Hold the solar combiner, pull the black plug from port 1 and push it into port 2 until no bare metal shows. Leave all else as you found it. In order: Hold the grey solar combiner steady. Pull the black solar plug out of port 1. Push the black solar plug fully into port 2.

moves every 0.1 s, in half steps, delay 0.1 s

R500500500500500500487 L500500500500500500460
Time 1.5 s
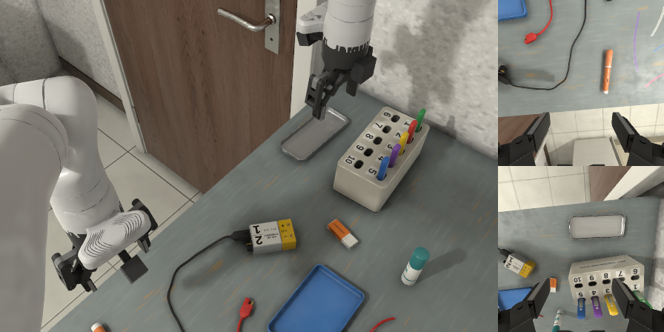C551 R537654411500600500574500567085e609542404 L448662335500600500426500432085e463547265

R495502489501494502500 L510500506499494498460
R490506474503484505500 L523502520498484496460
R482512453503476507500 L541504534497476495500
R477516438502470510500 L552506544497470493465
R473520429503466512500 L559510549498466490500
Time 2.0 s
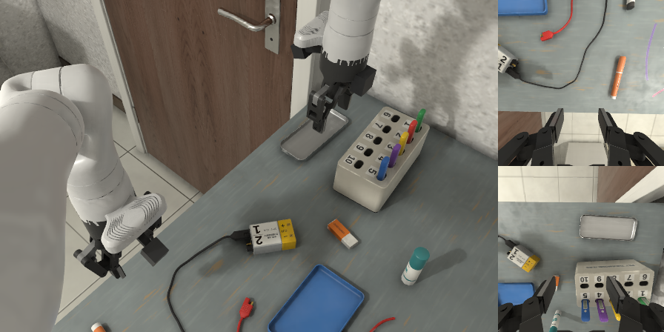C551 R535656403496600501564502577072e609542402 L455662340503600499437501423041e464547270

R471522430505464511500 L563512552498466490500
R470526428505464511500 L561514549496466491500
R472530431504464513500 L562516550498466490500
R473534433504464513500 L559522549498464490500
R474536435503466512500 L559528549498464490500
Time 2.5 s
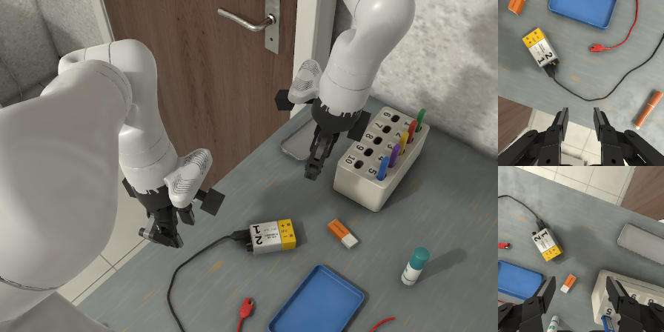C551 R527663384484599502534504594072e604542399 L471666354513599499466503406038e466551284

R473544440503466512500 L556534544498466490500
R474550446503464512500 L553542541498466490500
R478552459503464512500 L544546532498466490500
R483550473504466513500 L531546523498466492500
R489542485503472512500 L517540512498470492500
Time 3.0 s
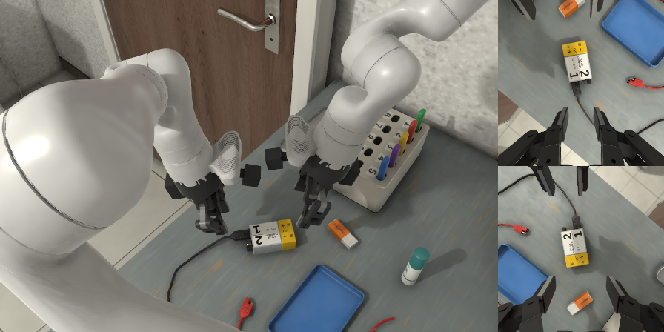C551 R520676369474596498499502600072e595547397 L486677365522598501500501400038e468558297

R494530492503478507500 L511530504499478494500
R498518501502486504500 L503516501501486497500
R500510500 L502508499
R497502504 L500504500
R498502501 L500502500
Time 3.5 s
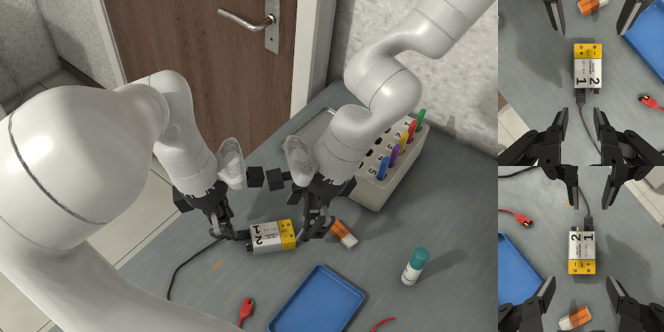C551 R519683368470595495485500599072e591550398 L488683366525597504515500401038e467561299

hold
hold
R500502500 L500502500500500500491
R496516502 L504514503
R492532502500500500488 L508528503
R489544501 L512538501
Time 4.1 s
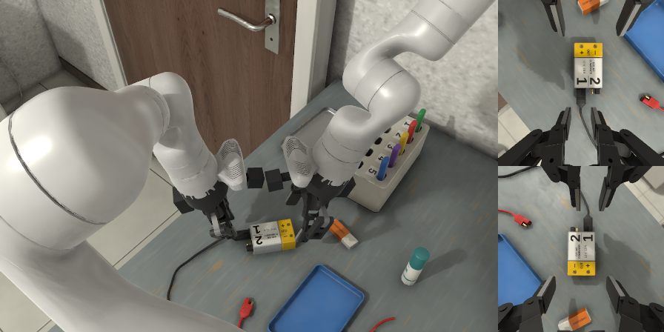C551 R518684368470595495485500599072e590551398 L488685367525597504515500401028e467561300

R486542498501502502500 L509538500
R490536498 L509532500
R493522499 L506522499
R496510500
L500502500
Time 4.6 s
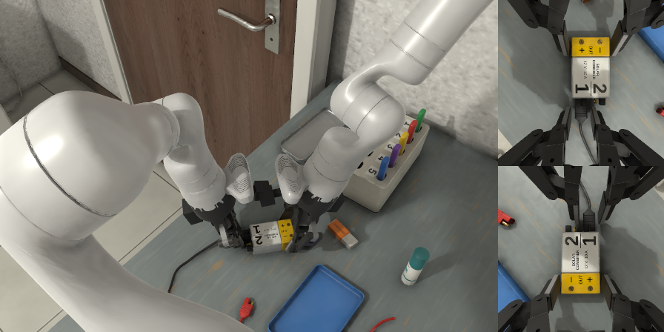C551 R515694368469595496486500599060e582557396 L490694367525597504515500401029e466566304

hold
R501500502500500500460 L501500502500500500471
R501500502500500500460
R500500500500500500460
R500500500500500500490
